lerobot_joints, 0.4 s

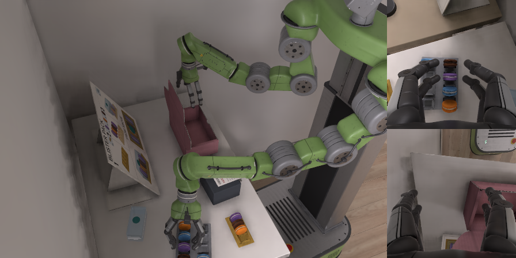R joints 40 -22 91 49 106 164 -24, 386 -450 98, 0 0 -100, 0 100 0, 126, tips 18 -74 147, 18 74 147, -18 74 147, -18 -74 147. L joints -15 34 35 36 113 114 -54, 704 160 84, 29 43 -86, 89 -46 7, 47, tips 18 31 147, 18 -31 147, -18 -31 147, -18 32 146. Torso joints 616. Base. Camera 930 678 1192, -31 -62 -72, -89 45 0
{"right_j1.pos": 39.7, "right_j2.pos": -21.6, "right_j3.pos": 90.7, "right_j4.pos": 49.0, "right_j5.pos": 105.7, "right_j6.pos": 164.1, "right_j7.pos": -24.1, "right_grip.pos": 100, "right_thumb_x.pos": 18.4, "right_thumb_y.pos": -73.8, "right_thumb_z.pos": 146.7, "right_index_x.pos": 18.4, "right_index_y.pos": 73.6, "right_index_z.pos": 146.7, "right_middle_x.pos": -18.4, "right_middle_y.pos": 73.6, "right_middle_z.pos": 146.7, "right_ring_x.pos": -18.4, "right_ring_y.pos": -73.6, "right_ring_z.pos": 146.7, "left_j1.pos": -14.7, "left_j2.pos": 34.0, "left_j3.pos": 35.4, "left_j4.pos": 35.8, "left_j5.pos": 113.1, "left_j6.pos": 114.1, "left_j7.pos": -54.0, "left_grip.pos": 37, "left_thumb_x.pos": 18.4, "left_thumb_y.pos": 31.2, "left_thumb_z.pos": 146.6, "left_index_x.pos": 18.4, "left_index_y.pos": -31.4, "left_index_z.pos": 146.6, "left_middle_x.pos": -18.4, "left_middle_y.pos": -31.3, "left_middle_z.pos": 146.5, "left_ring_x.pos": -18.4, "left_ring_y.pos": 31.6, "left_ring_z.pos": 146.3, "t1.pos": 615.6, "forward.pos": 0.0, "left.pos": 0.0, "turn_left.pos": 0.0}

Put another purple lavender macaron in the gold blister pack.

{"right_j1.pos": 39.7, "right_j2.pos": -21.6, "right_j3.pos": 90.8, "right_j4.pos": 49.0, "right_j5.pos": 105.7, "right_j6.pos": 164.1, "right_j7.pos": -24.1, "right_grip.pos": 100, "right_thumb_x.pos": 18.4, "right_thumb_y.pos": -73.8, "right_thumb_z.pos": 146.7, "right_index_x.pos": 18.4, "right_index_y.pos": 73.6, "right_index_z.pos": 146.7, "right_middle_x.pos": -18.4, "right_middle_y.pos": 73.6, "right_middle_z.pos": 146.7, "right_ring_x.pos": -18.4, "right_ring_y.pos": -73.6, "right_ring_z.pos": 146.7, "left_j1.pos": -14.7, "left_j2.pos": 34.0, "left_j3.pos": 31.1, "left_j4.pos": 36.0, "left_j5.pos": 115.6, "left_j6.pos": 109.2, "left_j7.pos": -49.6, "left_grip.pos": 37, "left_thumb_x.pos": 18.4, "left_thumb_y.pos": 30.5, "left_thumb_z.pos": 146.2, "left_index_x.pos": 18.4, "left_index_y.pos": -31.0, "left_index_z.pos": 146.7, "left_middle_x.pos": -18.4, "left_middle_y.pos": -31.1, "left_middle_z.pos": 146.7, "left_ring_x.pos": -18.4, "left_ring_y.pos": 31.8, "left_ring_z.pos": 146.4, "t1.pos": 615.6, "forward.pos": 0.0, "left.pos": 0.0, "turn_left.pos": 0.0}
